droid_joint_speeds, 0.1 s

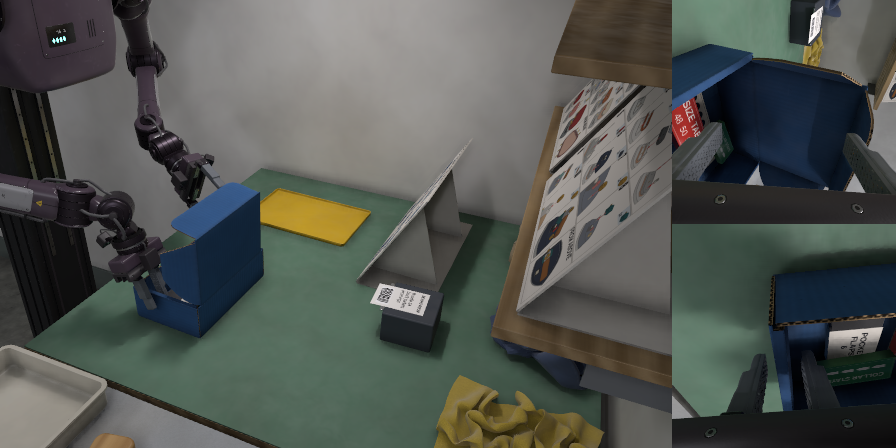R joints -12 23 -31 101 -2 -62 40, 395 -143 66, 34 0 -94, -1 100 0, 30. L joints -28 33 -41 112 27 -6 -72, 385 91 182, 87 -31 -37, 38 -4 92, 110. Torso joints 932. Base. Camera 1123 -863 823, -35 79 -50, 90 42 4

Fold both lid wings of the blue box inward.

[-0.35, 0.41, 0.06, 0.68, 0.25, 0.04, 0.08, 0.36, -0.21, -0.19, -0.01, 0.38, 0.55, -0.72, -0.65, 0.00, -0.001, 0.000, 0.000, 0.00]
